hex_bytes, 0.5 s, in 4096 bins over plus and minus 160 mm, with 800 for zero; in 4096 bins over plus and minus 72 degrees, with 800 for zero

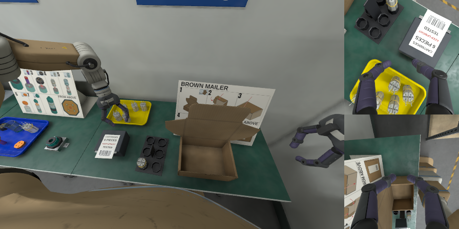R 380 342 124, 0 100 0, -21 0 -98, 24, tips 0 -21 146, 0 20 147. L -264 475 324, 19 92 -34, -89 1 -46, 46, tips 0 31 146, 0 -31 147. Base. Head 12 52. Camera 589, 0 79 61, 100 0 0

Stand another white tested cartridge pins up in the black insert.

800800800800800800CE28008008008008008003538B56577DC705856A1B800800800800800800800800800800800
